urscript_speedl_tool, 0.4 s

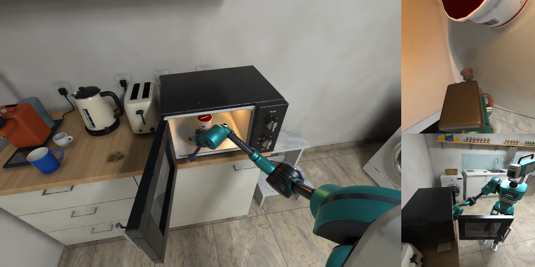R -74 575 593, -54 59 60, 79 61 10, 40. Camera 1492, -3 67 74, 100 5 0

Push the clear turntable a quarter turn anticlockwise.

speedl(in_tool([0.008, 0.104, -0.101, -0.22, 0.24, 0.24]), a=5)
rq_move(0)
